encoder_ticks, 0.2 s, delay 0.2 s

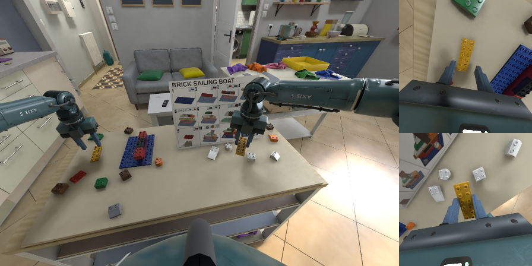R joints 102 34 -109 89 -80 78 -107, 509 -164 123, 1 1 -100, -35 -94 -1, 30. L joints 92 53 -106 59 -81 78 24, 545 458 71, 0 -1 -100, 33 -94 1, 45. Torso joints 345. Base. Head 0 40. Camera 114 0 503, 76 0 -64, 0 -100 0
3205,2436,811,3062,1139,2932,828,30,3092,2653,836,2723,1128,2931,2323,45,345,0,0,2048,2048,2505

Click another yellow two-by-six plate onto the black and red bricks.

3214,2428,822,3092,1139,2941,795,0,3082,2656,836,2720,1128,2922,2323,45,345,0,0,2048,2047,2505
